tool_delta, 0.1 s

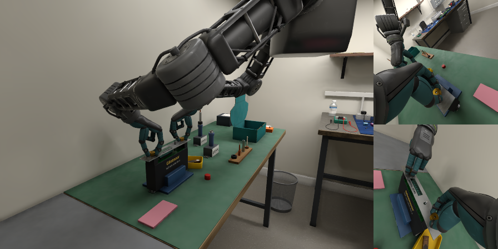R -25 280 889, 1 100 -1, -100 1 -6, 14, tips 15 30 124, 25 59 126, 6 59 125, -10 42 57. L -124 280 730, 0 100 0, -81 0 -58, 14, tips 17 -31 124, 24 -60 125, 7 -61 125, -10 -42 57. Base. Camera 432, 0 24 97, 100 1 0

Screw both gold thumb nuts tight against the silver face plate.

R500500499499499553486t503520493i497489496m500490495r500501499 L500499500500501551486t500480493i499509497m500510496r500500499 B500500500
